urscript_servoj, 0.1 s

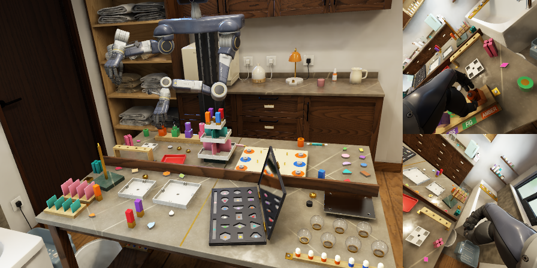R joints 50 91 -68 90 65 -81 38, 584 -241 380, 5 0 -100, 100 0 5, 5, tips 14 36 125, 24 55 126, 6 57 126, -10 42 60, -22 40 55. L joints -15 38 -59 79 -3 -88 70, 445 -114 88, -1 3 -100, -100 1 1, 31, tips 15 -24 124, 24 -70 125, 6 -70 125, -10 -41 61, -22 -40 55. Torso joints 704. Base. Camera 1916 733 752, -85 -35 -40, -34 93 -9
servoj([0.8687, 1.5814, -1.1861, 1.5790, 1.1407, -1.4108, 0.6648]) # right
rq_move(243) # right
set_thumb([0.014, 0.036, 0.125]) # right
set_index([0.024, 0.055, 0.126]) # right
set_middle([0.006, 0.057, 0.126]) # right
set_ring([-0.010, 0.042, 0.060]) # right
set_little([-0.022, 0.040, 0.055]) # right
servoj([-0.2556, 0.6648, -1.0312, 1.3788, -0.0503, -1.5417, 1.2162]) # left
rq_move(172) # left
set_thumb([0.015, -0.024, 0.124]) # left
set_index([0.024, -0.070, 0.125]) # left
set_middle([0.006, -0.070, 0.125]) # left
set_ring([-0.010, -0.041, 0.061]) # left
set_little([-0.022, -0.040, 0.055]) # left
set_torso([0.704])
set_base([0.000, 0.000, 0.0000])

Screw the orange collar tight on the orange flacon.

rq_move(255) # right
set_thumb([0.016, 0.042, 0.123]) # right
set_index([0.023, 0.051, 0.125]) # right
set_middle([0.006, 0.055, 0.125]) # right
set_ring([-0.010, 0.042, 0.059]) # right
set_little([-0.021, 0.040, 0.054]) # right
servoj([-0.4668, 0.7505, -0.8933, 1.1776, -0.0824, -1.7598, 1.5878]) # left
rq_move(174) # left
set_thumb([0.015, -0.026, 0.124]) # left
set_index([0.024, -0.068, 0.125]) # left
set_middle([0.006, -0.068, 0.125]) # left
set_ring([-0.010, -0.041, 0.064]) # left
set_little([-0.021, -0.039, 0.059]) # left
set_base([0.000, 0.000, 0.0002])
